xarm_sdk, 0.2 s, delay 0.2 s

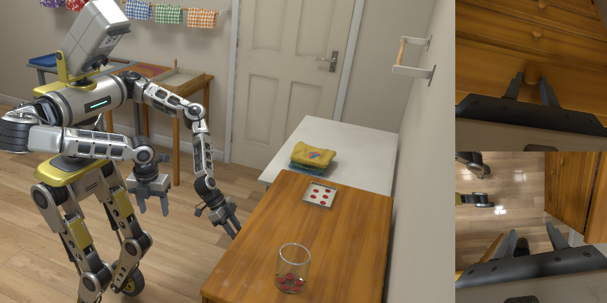R 482 -168 962, 5 13 -99, 96 26 9, 60. L 632 93 760, 63 5 -77, -8 100 0, 36. Base. Camera 1090 -873 1644, -42 78 -46, 87 49 5
right.set_servo_cartesian([481.9, -167.9, 961.5, 175.1, -6.2, 105.7])
right.set_gripper_position(466)
left.set_servo_cartesian([631.6, 93.5, 759.8, 180.0, 39.5, -175.1])
left.set_gripper_position(280)
base.move(0.0, 0.0, 0.0)

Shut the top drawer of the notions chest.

right.set_servo_cartesian([482.5, -167.7, 961.1, 175.1, -6.2, 105.7])
left.set_servo_cartesian([645.7, 96.8, 759.8, 179.7, 40.1, -175.0])
left.set_gripper_position(234)
base.move(0.1, 0.0, 0.0)
